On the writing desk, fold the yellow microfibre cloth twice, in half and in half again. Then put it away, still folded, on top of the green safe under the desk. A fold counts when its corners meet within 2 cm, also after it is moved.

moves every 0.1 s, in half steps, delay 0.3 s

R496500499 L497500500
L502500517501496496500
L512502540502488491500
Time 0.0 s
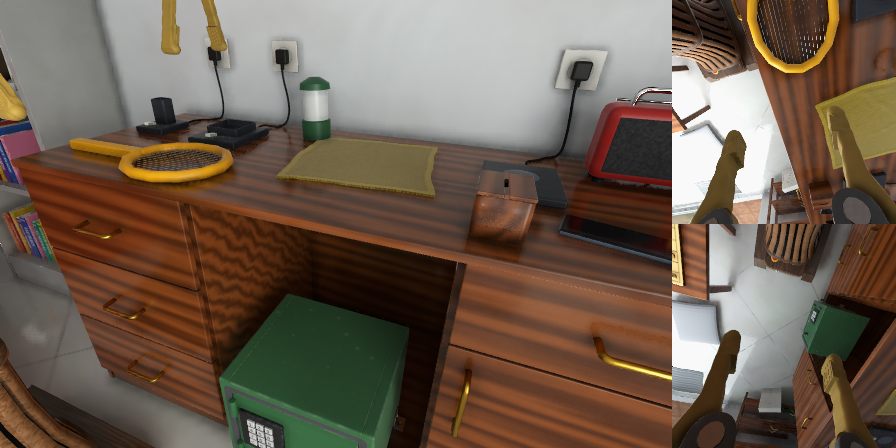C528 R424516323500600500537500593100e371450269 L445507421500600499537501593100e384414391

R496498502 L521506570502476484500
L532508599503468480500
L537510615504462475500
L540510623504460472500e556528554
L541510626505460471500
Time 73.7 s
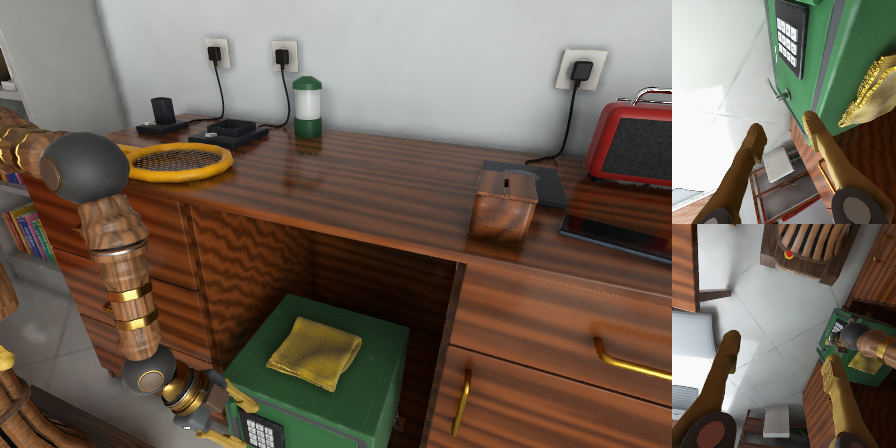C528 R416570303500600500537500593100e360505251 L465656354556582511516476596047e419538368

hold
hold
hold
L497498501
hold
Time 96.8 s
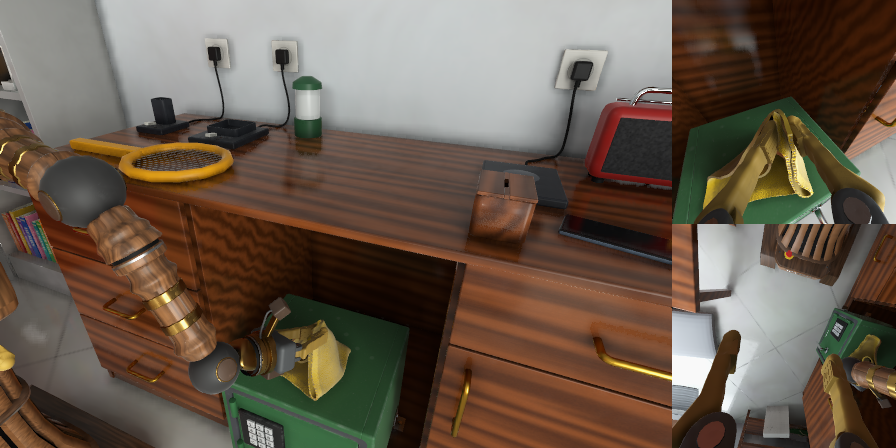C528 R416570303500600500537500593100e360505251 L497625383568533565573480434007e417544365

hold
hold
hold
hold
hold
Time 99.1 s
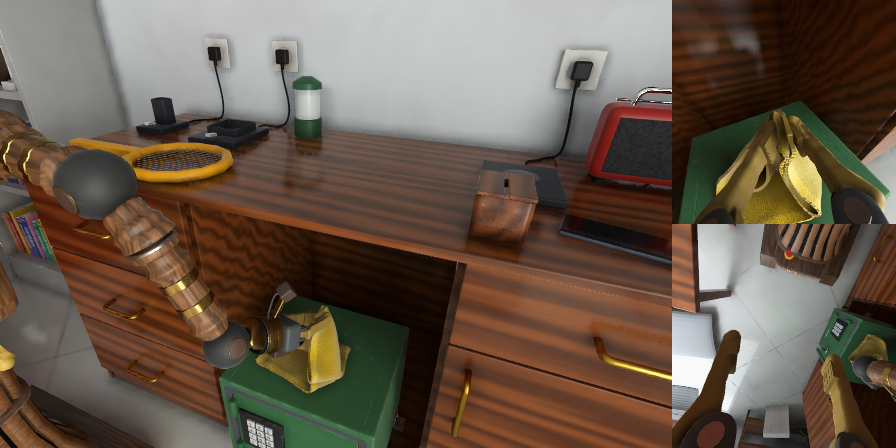C528 R416570303500600500537500593100e360505251 L498627396568533565573480434007e419543369

L466510560
L459512554
L457510543
L460508533
L471504518
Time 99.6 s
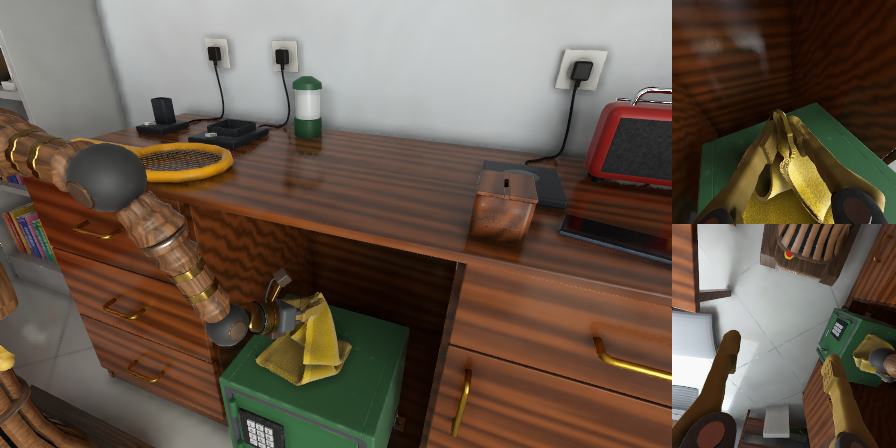C528 R416570303500600500537500593100e360505251 L494629410568533565573480434007e421542373

hold
hold
hold
hold
hold
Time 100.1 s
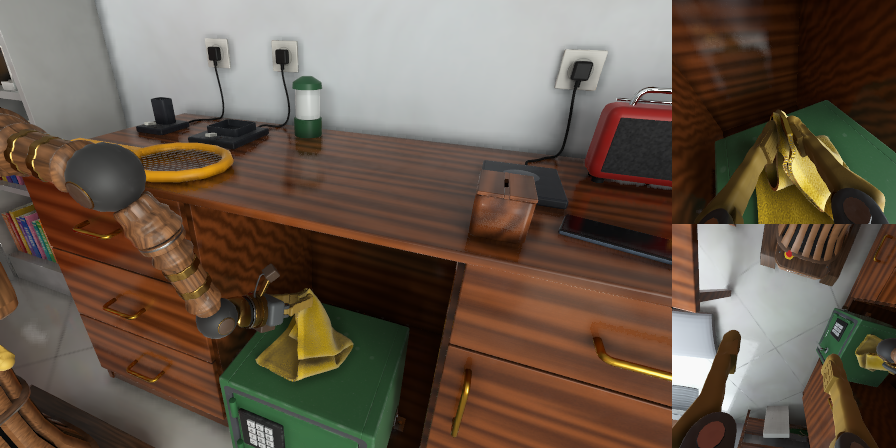C528 R416570303500600500537500593100e361505251 L488631414568533565572480434007e421541372

L501498523507500492500
L503498547516500484500
L504498564523500476500
L505500563523500476500
L498514537511500487500
L494530506497498501500e503542522
L488536477483494513500
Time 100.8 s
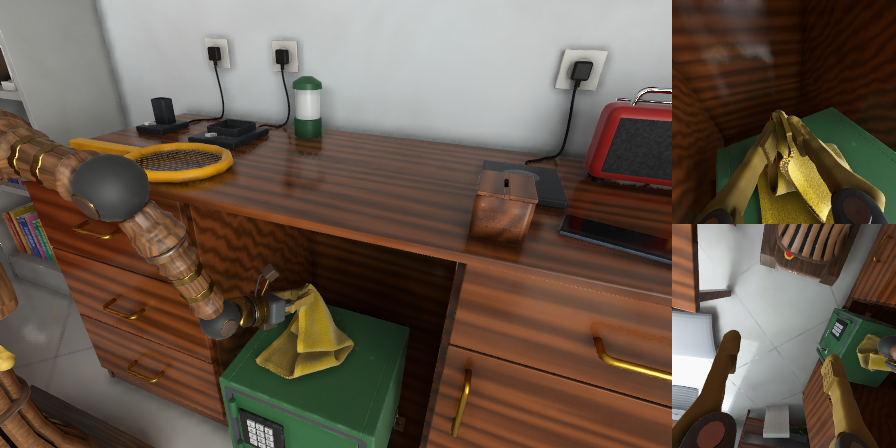C528 R416570303500600500537500593100e360505251 L489631420570524567571480433007e421547373

L488532460474490521500
L489522450468486521500
L489514444465484522500
L490510440468482519500
L490508440469480517500
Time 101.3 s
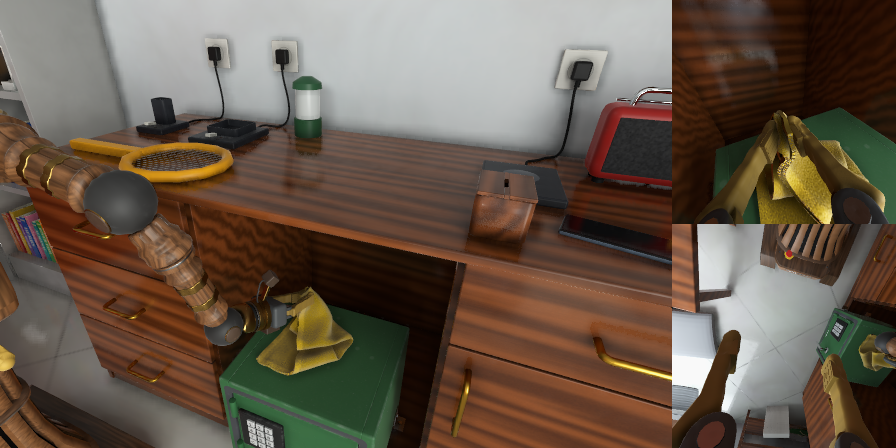C528 R416570303500600500537500593100e360505251 L488637422568526569574478436007e422551376

L492508441472478514500
L493506445475476513500
L494502460482482509500
L494500479
hold
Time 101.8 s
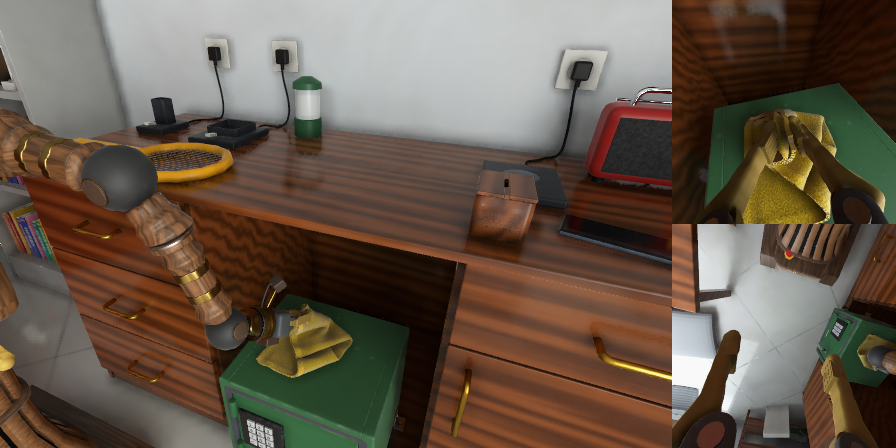C528 R416570303500600500537500593100e360505251 L487640410554549569584476451007e423543377

hold
L496498501
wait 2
L496496501
L497484497
L499470489499500497500
L500452481e503486503
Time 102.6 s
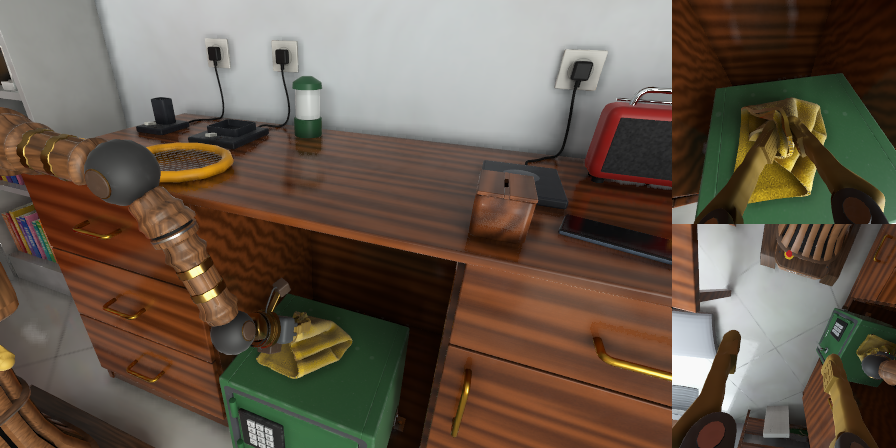C528 R416570303500600500537500593100e360505251 L486641404546557568589476460007e424542378

L503444472
L504446461
L510452451
L513464441
L516474438
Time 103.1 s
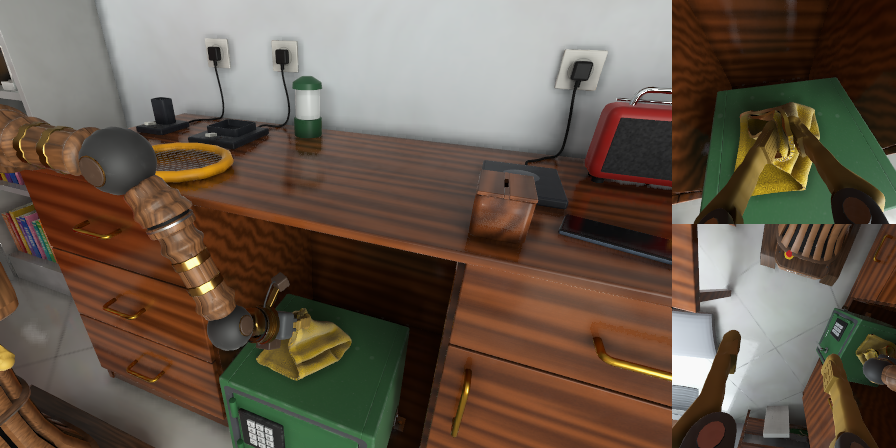C528 R416570303500600500537500593100e360505251 L487633401547557568588475460007e423535378

L514484444
L511488453
L507492471
hold
L497496497
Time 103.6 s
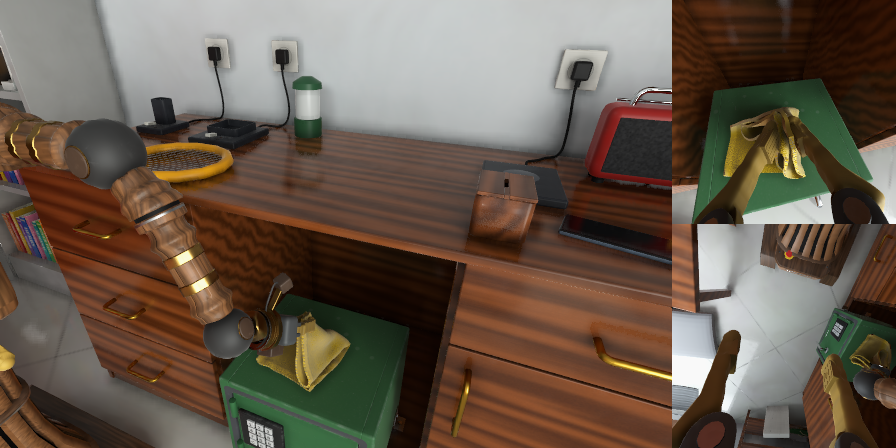C528 R416570303500600500537500593100e360505251 L490628390546557568588476460007e422534374

hold
L496496501
hold
hold
hold
